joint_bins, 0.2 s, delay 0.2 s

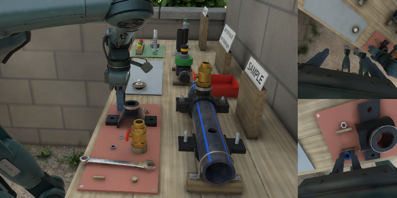R joints 97 9 -117 99 -87 63 -73, 396 7 20, 1 1 -100, -35 -94 -1, 21. L joints 109 49 -87 108 -73 102 -119, 415 204 263, 0 0 -100, 0 -100 0, 110. Torso joints 411. Base. Camera 237 -776 413, 27 86 -42, 95 -30 1

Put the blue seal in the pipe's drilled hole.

138 135 132 134 137 133 123 48 128 128 128 128 128 128 128 255 128 128 128 128
